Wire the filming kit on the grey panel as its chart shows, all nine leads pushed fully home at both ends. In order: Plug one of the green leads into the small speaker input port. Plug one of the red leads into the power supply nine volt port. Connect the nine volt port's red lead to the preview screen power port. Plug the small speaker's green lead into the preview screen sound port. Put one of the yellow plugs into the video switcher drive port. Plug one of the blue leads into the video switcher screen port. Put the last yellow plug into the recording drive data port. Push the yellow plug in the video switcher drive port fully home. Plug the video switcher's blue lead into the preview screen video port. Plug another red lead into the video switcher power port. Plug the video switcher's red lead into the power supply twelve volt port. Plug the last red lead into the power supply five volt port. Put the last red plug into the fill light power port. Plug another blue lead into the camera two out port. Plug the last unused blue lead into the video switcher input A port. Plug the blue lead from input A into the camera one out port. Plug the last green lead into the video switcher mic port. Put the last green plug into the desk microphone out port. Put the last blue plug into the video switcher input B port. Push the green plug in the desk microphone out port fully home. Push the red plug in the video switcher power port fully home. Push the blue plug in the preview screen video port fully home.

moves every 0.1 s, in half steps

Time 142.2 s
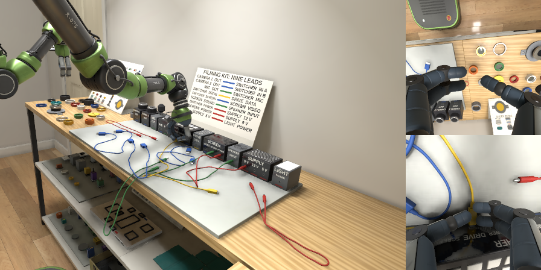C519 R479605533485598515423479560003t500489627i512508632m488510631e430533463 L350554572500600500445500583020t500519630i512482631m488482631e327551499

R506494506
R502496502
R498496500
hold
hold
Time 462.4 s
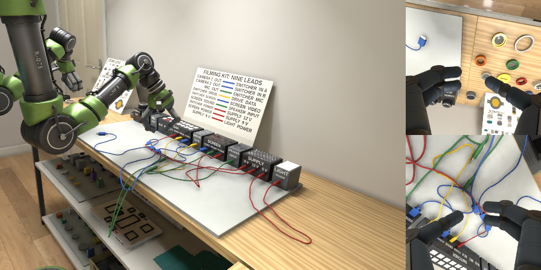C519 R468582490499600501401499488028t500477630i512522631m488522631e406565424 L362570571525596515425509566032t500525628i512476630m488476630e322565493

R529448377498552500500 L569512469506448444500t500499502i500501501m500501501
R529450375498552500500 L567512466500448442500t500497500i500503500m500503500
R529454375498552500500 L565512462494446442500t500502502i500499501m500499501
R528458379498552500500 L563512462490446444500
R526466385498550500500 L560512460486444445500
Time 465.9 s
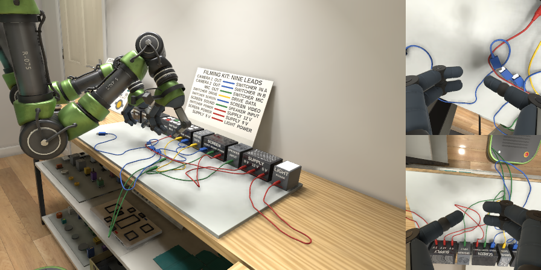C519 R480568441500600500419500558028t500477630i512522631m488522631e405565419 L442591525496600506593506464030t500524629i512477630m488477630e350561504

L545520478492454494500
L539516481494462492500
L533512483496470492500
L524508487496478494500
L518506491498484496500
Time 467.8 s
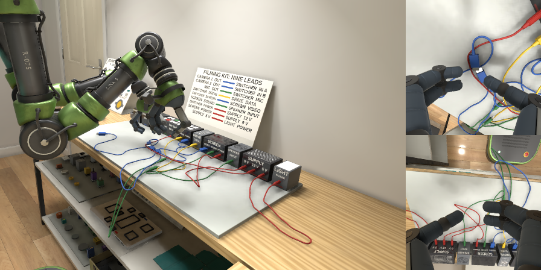C519 R480568441500600500419500558028t500477630i512522631m488522631e405565419 L452595520500600500600500493030t500524629i512477630m488477630e353561502

L498514506500492500500
L498526510500488500500
L500534512500484500500
L500538512500484500500
L500540510500486500500
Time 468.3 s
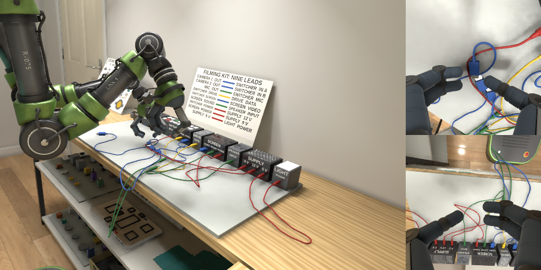C519 R480568441500600500419500558028t500477630i512522631m488522631e405565419 L452601522500600500600500502030t500524629i512477630m488477630e352561502

L498536508500490500500
L498534504
L498526502
L498520500
L498512500
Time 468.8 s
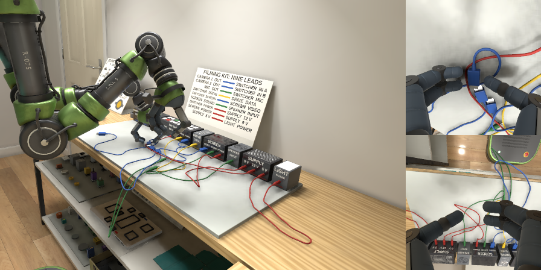C519 R480568441500600500419500558028t500477630i512522631m488522631e405565419 L453607523500600500600500505030t500524629i512477630m488477630e351561502

hold
hold
hold
hold
Lt500495500i500505500m500505500
hold
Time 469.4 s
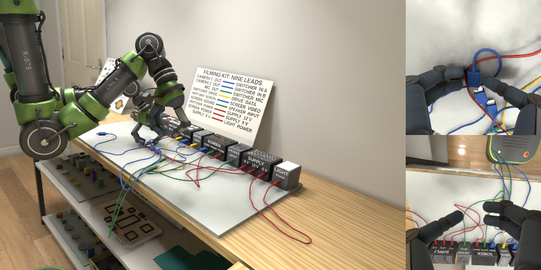C519 R480568441500600500419500558028t500477630i512522631m488522631e405565419 L453607523500600500600500505026t500522629i512479630m488479630e351561502

Lt500495500
Lt500495500i500505500m500505500
Lt500495500i500505500
Lt500495500i500505500m500505500
Lt500495500i500505500m500505500
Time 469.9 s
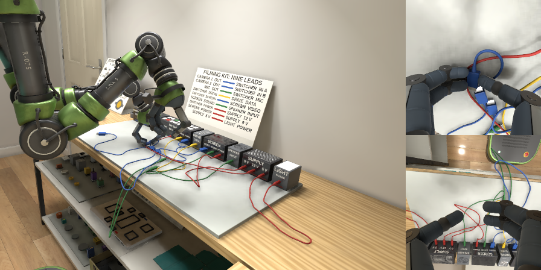C519 R480568441500600500419500558028t500477630i512522631m488522631e405565419 L452607523500600500600500505013t500515630i512485631m488485631e351561502

Lt500499500i500501500m500500501
Lt500496497i500503498m500502498
Lt500493494i500506496m500505496
Lt500491494i500508496m500507496
Li500508496m500508496
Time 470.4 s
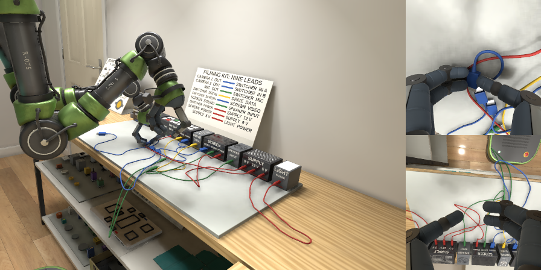C519 R480568441500600500419500558028t500477630i512522631m488522631e405565419 L453607523500600500600500505012t500513628i512484631m488485631e351561502

hold
Lt500493497
L498498500i500509495
L498496500502500500500
L498490500
L498484498
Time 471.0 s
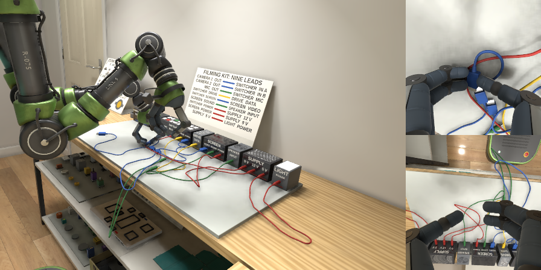C519 R480568441500600500419500558028t500477630i512522631m488522631e405565419 L453607523500600500600500505012t500513628i512485631m488485631e351561502

L498476498
L498470500
L498470500
hold
hold
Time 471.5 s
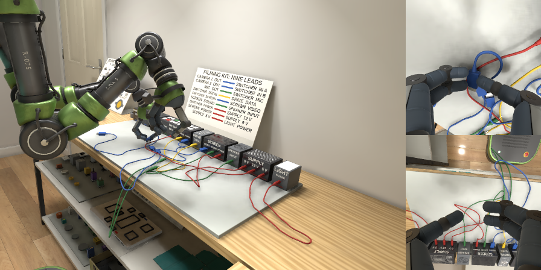C519 R480568441500600500419500558028t500477630i512522631m488522631e405565419 L452602523500600501600500505012t500513628i512485631m488485631e352561502

hold
Lt500493497m500509495
hold
hold
Lt500494498m500496498
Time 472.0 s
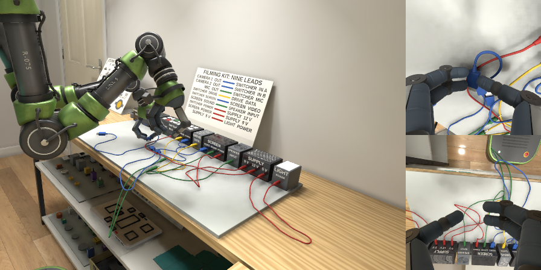C519 R480568441500600500419500558028t500477630i512522631m488522631e405565419 L452602523500600501600500505012t500513628i512485631m488485631e352561502

Lm500491504
Lm500491504
Lm500491503
Li500510494m500494503
Lm500497502
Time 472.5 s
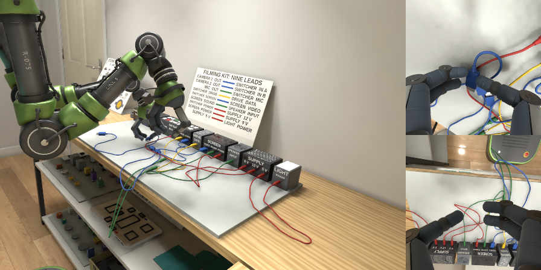C519 R480568441500600500419500558028t500477630i512522631m488522631e405565419 L453602523500600501600500505016t500512628i512484632m488474635e352561502

Lm500499502
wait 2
Lt500501501i500501499m500496494
hold
Lm500497496
Lm500504499
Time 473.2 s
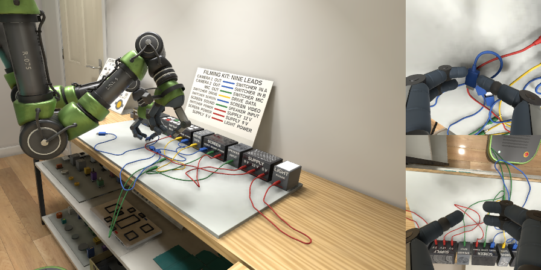C519 R480568441500600500419500558028t500477630i512522631m488522631e405565419 L452602523500600501600500505020t500514629i512484631m488470631e352561502

L498496504500508500500
L498496506500518500500m500505499
L496494512500532500500m500505500
L493492514498544500500m500505500
L493490518498556498500m500505500
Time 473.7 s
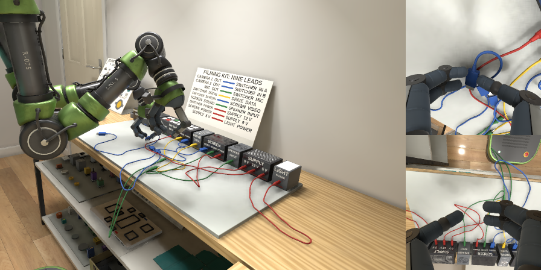C519 R480568441500600500419500558028t500477630i512522631m488522631e405565419 L452601524499600501600501492016t500514630i512484631m488477631e353561503

L493488520498564498500m500505500
L491488524498570498500m500505500
L491486526500574500500m500505500
L491488526502578498500m500505500
L489490526504578496500m500500499
